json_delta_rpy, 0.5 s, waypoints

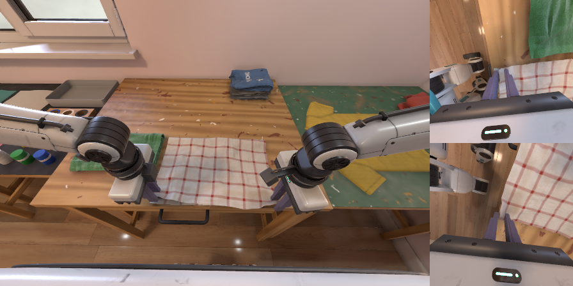R 301 -177 849, -1 0 -100, 99 12 -1, 19. L 320 184 849, 3 0 -100, 100 0 3, 18. Base. Camera 146 1 1304, 63 1 -77, 1 -100 0

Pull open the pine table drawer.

{"right": {"position": {"x": -21.6, "y": -3.4, "z": 10.5}, "rotation": {"roll": 0.5, "pitch": 6.4, "yaw": 1.8}, "grip": 0.17}, "left": {"position": {"x": -20.5, "y": 6.8, "z": 11.9}, "rotation": {"roll": -0.1, "pitch": 4.5, "yaw": 0.0}, "grip": 0.16}}
